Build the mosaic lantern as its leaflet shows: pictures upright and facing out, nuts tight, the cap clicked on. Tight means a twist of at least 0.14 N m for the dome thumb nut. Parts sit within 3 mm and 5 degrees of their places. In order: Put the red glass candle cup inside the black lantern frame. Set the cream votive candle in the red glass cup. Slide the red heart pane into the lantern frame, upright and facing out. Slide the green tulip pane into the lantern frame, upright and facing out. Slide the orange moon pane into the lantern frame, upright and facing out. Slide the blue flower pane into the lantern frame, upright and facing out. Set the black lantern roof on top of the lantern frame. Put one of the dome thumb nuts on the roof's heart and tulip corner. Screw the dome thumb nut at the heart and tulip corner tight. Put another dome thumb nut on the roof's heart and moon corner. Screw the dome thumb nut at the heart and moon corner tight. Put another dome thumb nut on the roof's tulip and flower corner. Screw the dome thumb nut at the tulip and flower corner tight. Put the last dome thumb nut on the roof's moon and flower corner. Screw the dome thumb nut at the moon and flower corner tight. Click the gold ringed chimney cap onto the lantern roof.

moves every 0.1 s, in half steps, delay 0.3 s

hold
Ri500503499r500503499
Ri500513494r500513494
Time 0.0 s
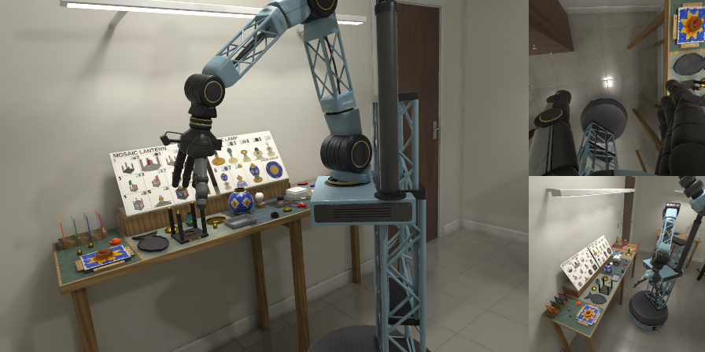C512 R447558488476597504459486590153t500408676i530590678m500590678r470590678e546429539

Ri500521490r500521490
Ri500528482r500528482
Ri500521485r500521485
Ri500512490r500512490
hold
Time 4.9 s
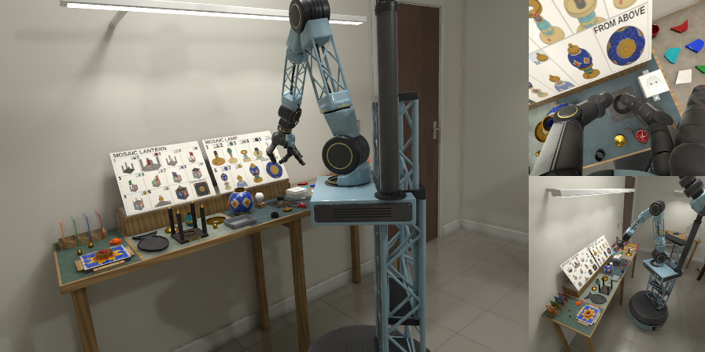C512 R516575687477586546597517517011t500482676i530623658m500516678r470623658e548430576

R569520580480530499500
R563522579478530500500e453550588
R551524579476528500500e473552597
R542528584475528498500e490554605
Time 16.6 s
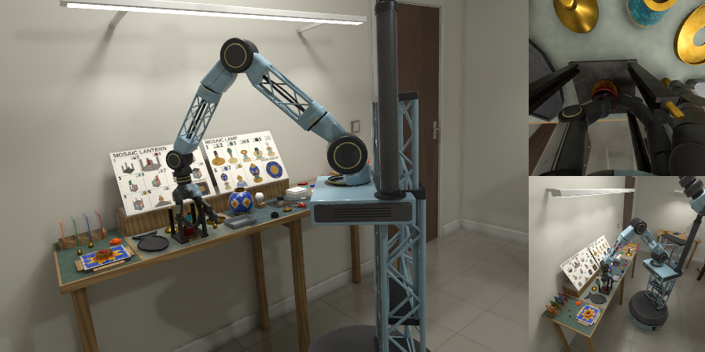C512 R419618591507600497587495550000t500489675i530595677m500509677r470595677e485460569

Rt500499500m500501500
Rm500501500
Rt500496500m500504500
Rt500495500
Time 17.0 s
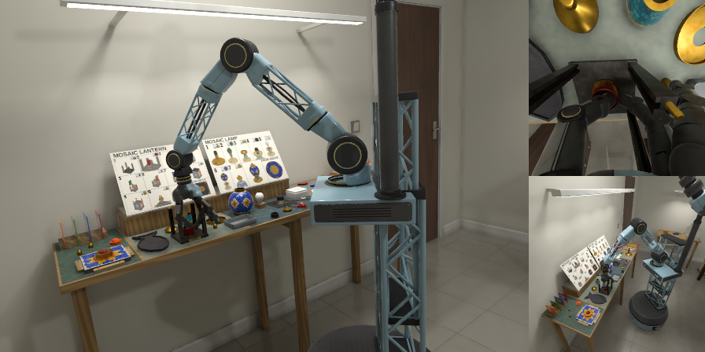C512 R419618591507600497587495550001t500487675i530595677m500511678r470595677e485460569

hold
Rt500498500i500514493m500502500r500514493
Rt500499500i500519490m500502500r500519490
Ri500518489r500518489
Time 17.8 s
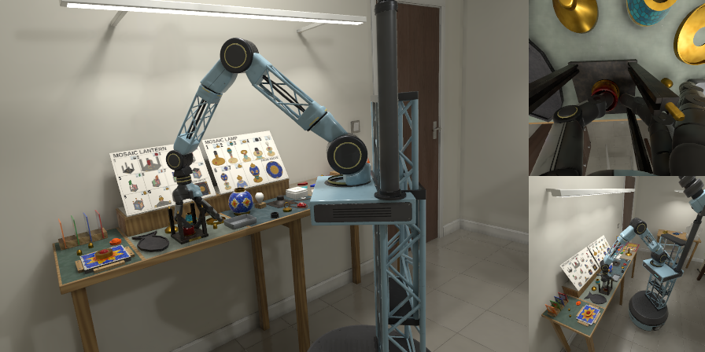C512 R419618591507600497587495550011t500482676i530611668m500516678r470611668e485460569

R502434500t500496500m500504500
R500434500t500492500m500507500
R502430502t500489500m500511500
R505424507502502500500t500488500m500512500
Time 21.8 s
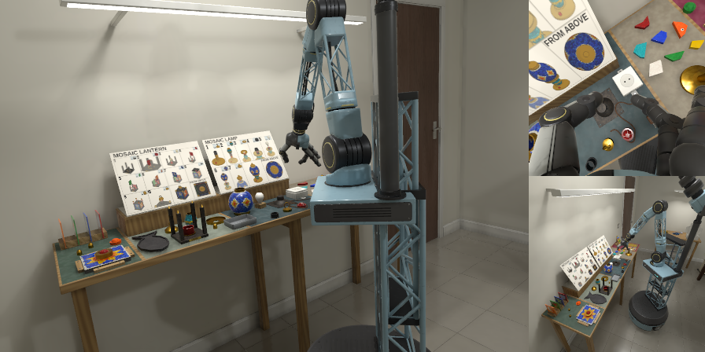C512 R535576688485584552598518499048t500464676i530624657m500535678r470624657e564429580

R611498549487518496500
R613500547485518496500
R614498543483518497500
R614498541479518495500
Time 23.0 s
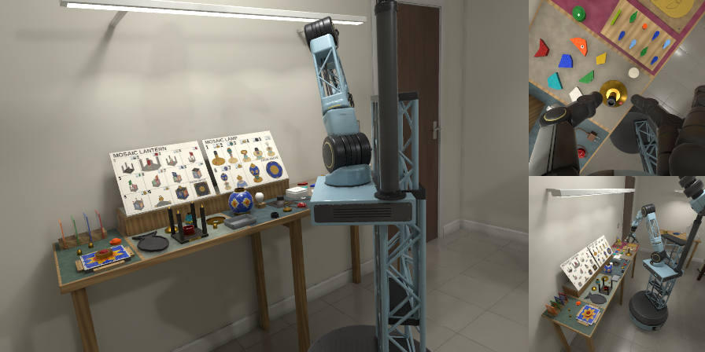C512 R609578717507598519590502457048t500464676i530624657m500535678r470624657e564443618

R511602502
R500584498
R497560496
R498532498
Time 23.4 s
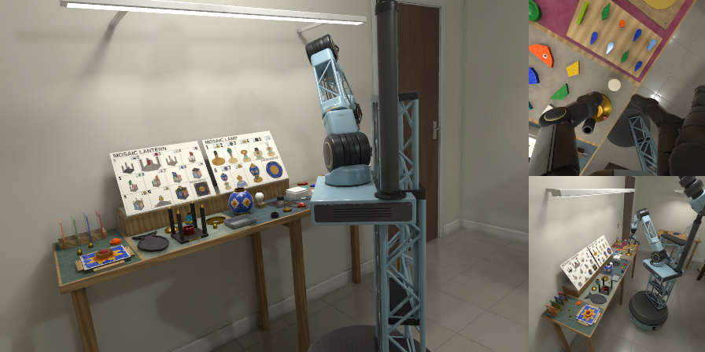C512 R623595721511599508587494451048t500464676i530624657m500535678r470624657e568457637

R498512500
hold
hold
hold
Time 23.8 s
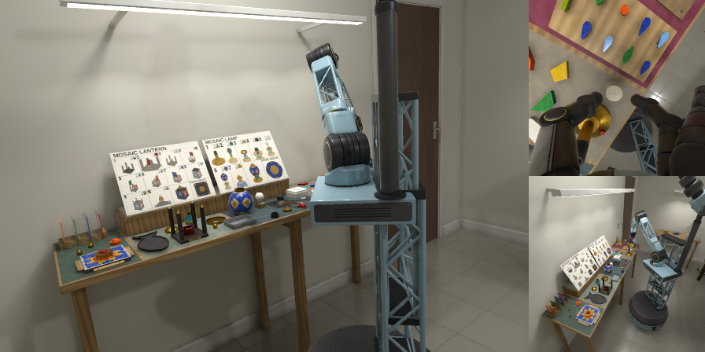C512 R624609721512599508587494451048t500464676i530624657m500535678r470624657e569463643

hold
R500510500
R498522500
R498528500
R500528500
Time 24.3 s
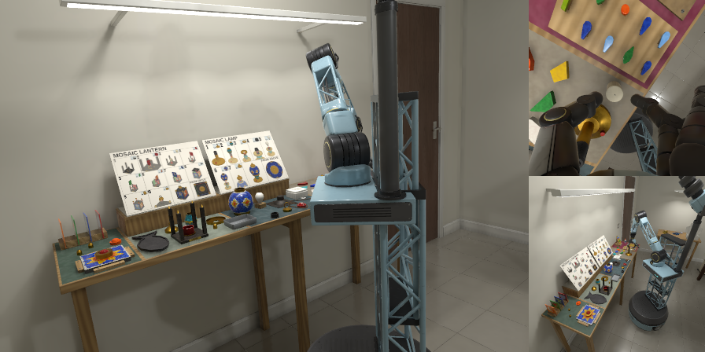C512 R623610721512599509587494451048t500464676i530624657m500535678r470624657e569463643

R500526500
R500524500
R500514500
hold
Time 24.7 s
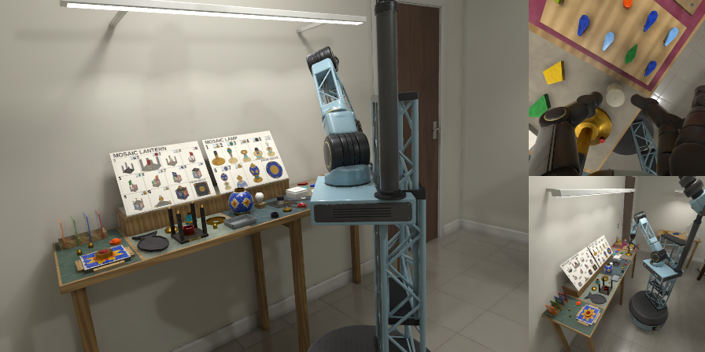C512 R623616721512599508587494451048t500464676i530624657m500535678r470624657e569465646

hold
Rt500502500m500499500
Rt500505500m500495500
Rt500509500m500492500
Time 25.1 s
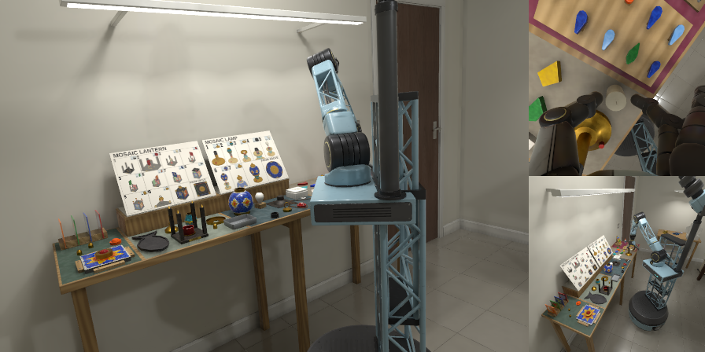C512 R623618722512599509587494451048t500464676i530624657m500535678r470624657e570467647

Rt500510500m500489500
Rt500503499m500496499
Rt500507498i500495504m500490497r500495504
Rt500510497i500493506m500485495r500493506
Rt500511497i500493506m500484495r500493506
Rt500511497i500492506m500484495r500492506
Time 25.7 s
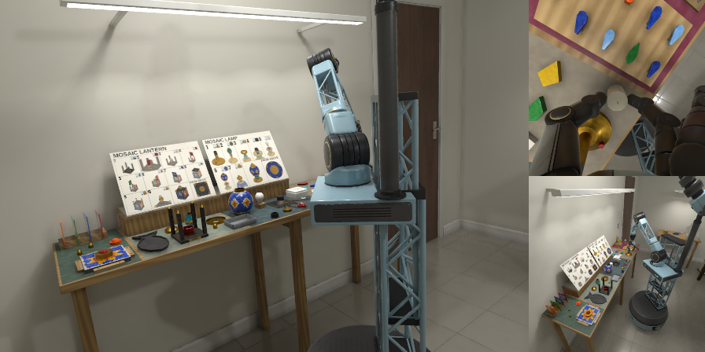C512 R623618722512599509587494451033t500471676i530624657m500527678r470624657e570467647

Rt500511497i500492506r500492506
Ri500492506r500492506
Ri500492505r500492505
Ri500492505r500492505
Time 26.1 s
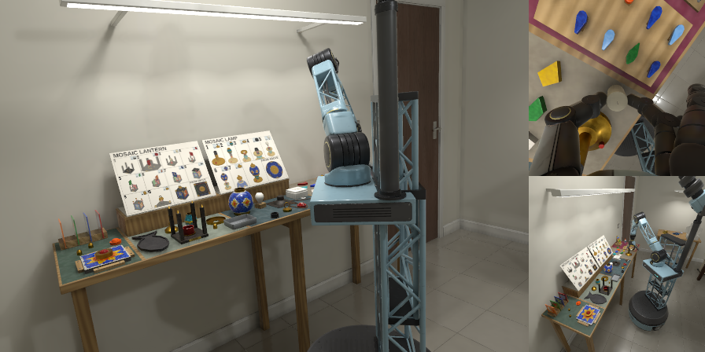C512 R623618721512599509587494451030t500472675i530617663m500526677r470617663e570467647

R500498498i500493504r500493504
R500488498i500492504r500492504
R500474500
R498458498i500494503r500494503
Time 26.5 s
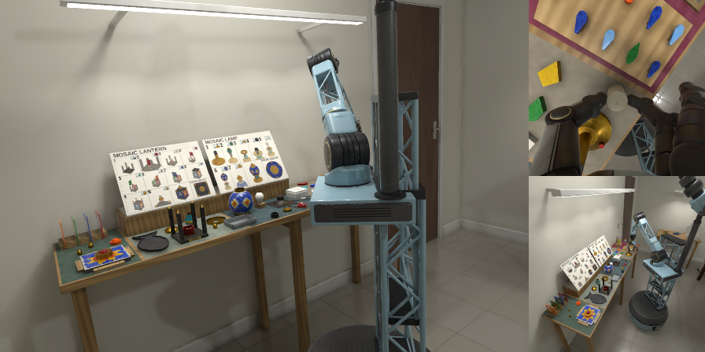C512 R623618721512599509587494451030t500472675i530607670m500526677r470607670e570467647

R495442497i500494503r500494503e497468468
R489424494500498500500e493458457
R482408487500496500500
R464400475500494500500
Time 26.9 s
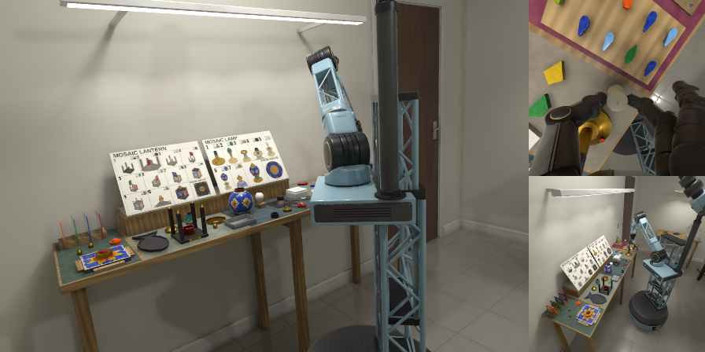C512 R623613721512599509587494451030t500472675i530599674m500526677r470599674e569464645

R450400465498490500500
R432412456498488500500
R419430448496486501500
R405448440496484501500
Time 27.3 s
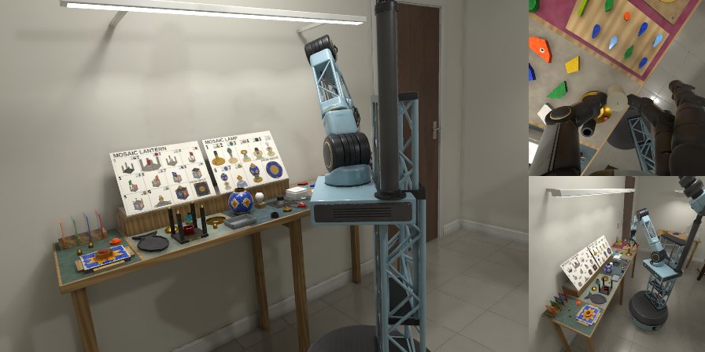C512 R619594719511599510588494453030t500472675i530595676m500526677r470595676e565453633

R400462435496482503500
R398476433498482502500
R396488434498482500500
R394496434496482501500
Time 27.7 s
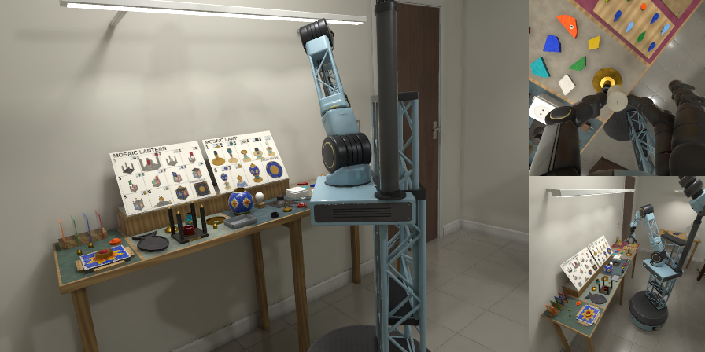C512 R602579708510599510592494462030t500472675i530595676m500526677r470595676e559442614

R396502434496482503500
R396506434496482503500
R396510434498480500500
R396510434498480500500
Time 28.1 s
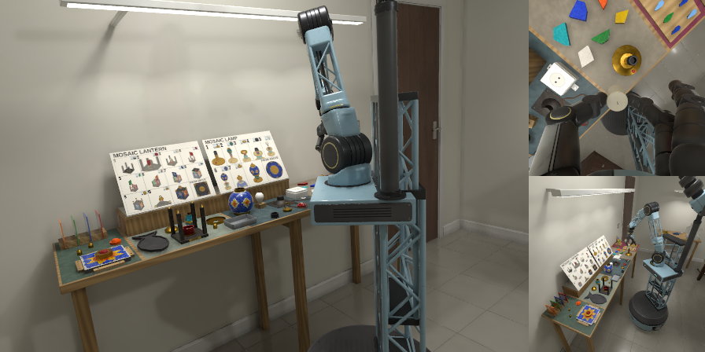C512 R580575694509599511597494475030t500472675i530595676m500526677r470595676e556434597

R396510432498482502500
R396510434498482502500
R396510434498482502500
R396510434498482502500
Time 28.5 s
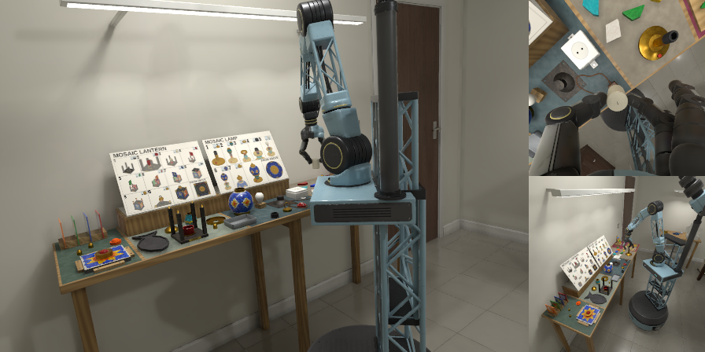C512 R557577679507599511599494489030t500472675i530595676m500526677r470595676e555431585

R398508433498482502500
R398510433498482500500
R397510436498482500500
R396510434498480502500
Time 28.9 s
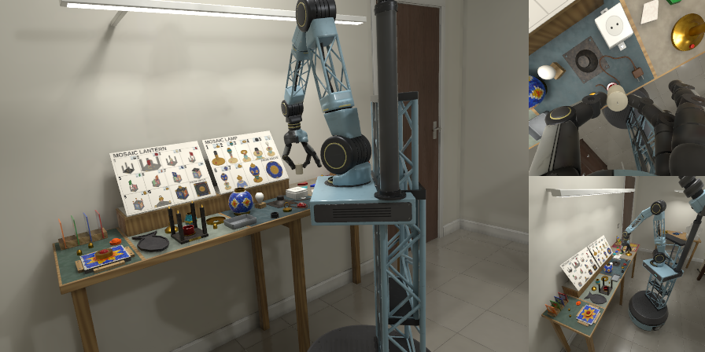C512 R535579665505599511600495503030t500472675i530595676m500526677r470595676e554429577

R396510434500480502500
R396510434500482502500e481502495
R397510436498482502500
R399508435498482502500
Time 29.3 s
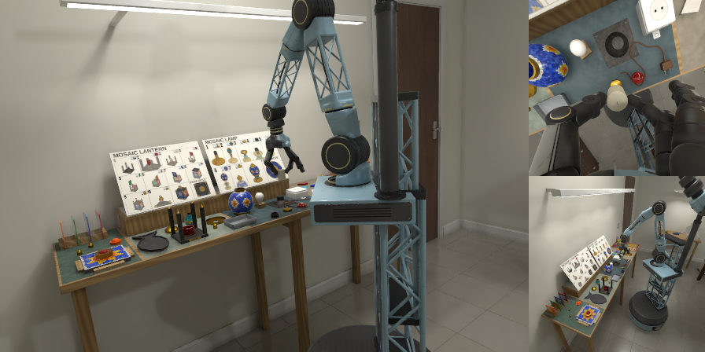C512 R513581651504599511598494517030t500472675i530595676m500526677r470595676e551429573

R396508434498482502500
R396510434500482502500
R397510436500480502500
R397510436500480502500
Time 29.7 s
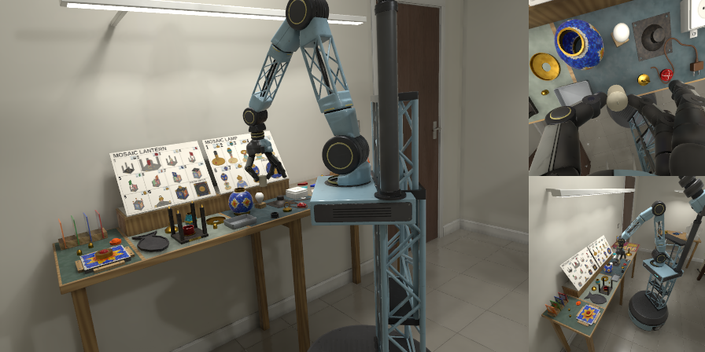C512 R490583637502599512595495530030t500472675i530595676m500526677r470595677e545430572

R396510434500482502500
R396510434500482502500
R397510436500482502500
R397510436500482502500
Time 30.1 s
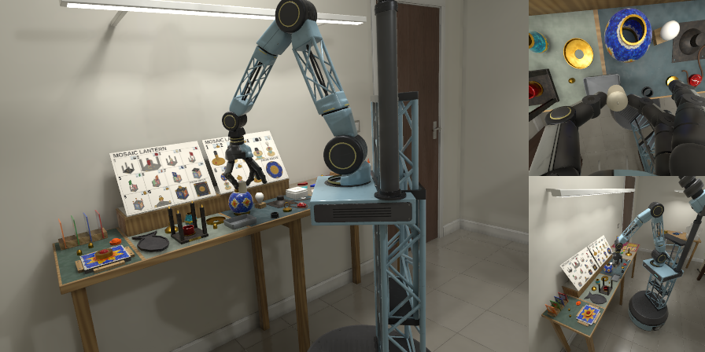C512 R468585622500599513590494543030t500472675i530595676m500526677r470595677e535432571

R396512434500482502500
R398512433500482502500e441526495
R399514435500482502500
R403516439500482502500
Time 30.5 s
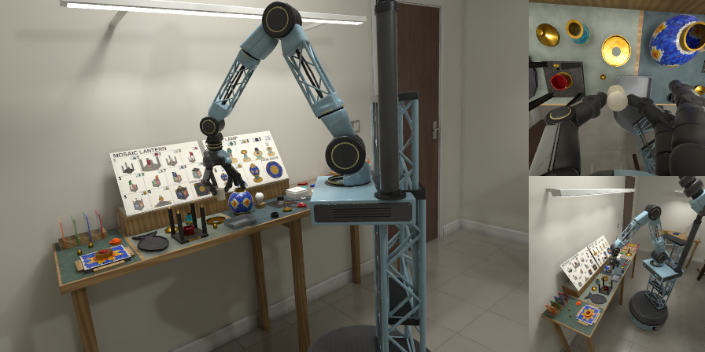C512 R445588608498599514583494555030t500472675i530595676m500526677r470595677e522436568

R412522443500484502500
R441536461500488502500
R471550482500494502500
R491552495
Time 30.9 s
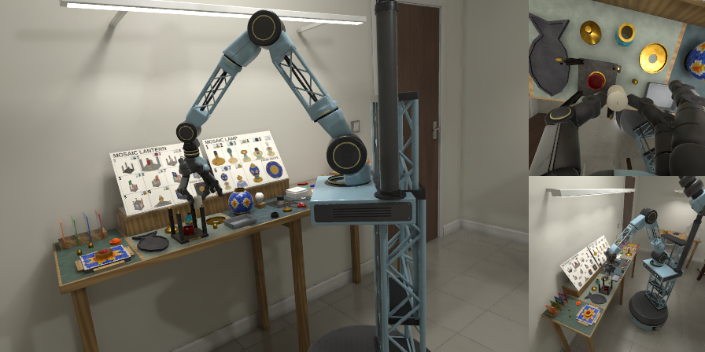C512 R423591594496599514575494565030t500472675i530595676m500526677r470595677e509443566

R500542500
R502524502
hold
hold
